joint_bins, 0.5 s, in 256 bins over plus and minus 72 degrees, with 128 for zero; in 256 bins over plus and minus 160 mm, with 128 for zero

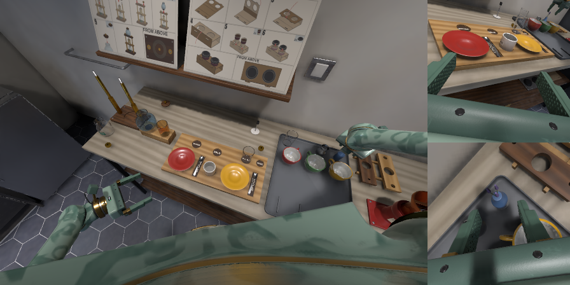R joints 50 74 -95 76 52 -52 -58, 361 -658 126, 22 -53 -82, -92 -38 1, 50. L joints -8 31 -11 77 143 -72 93, 344 216 119, 41 -89 -19, -89 -43 12, 110. Torso joints 548. Base. Camera 89 -13 725, 56 -10 -82, -17 -98 0

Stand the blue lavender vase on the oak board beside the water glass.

124 119 127 112 127 138 124 117 128 128 128 128 128 128 128 255 128 128 128 128
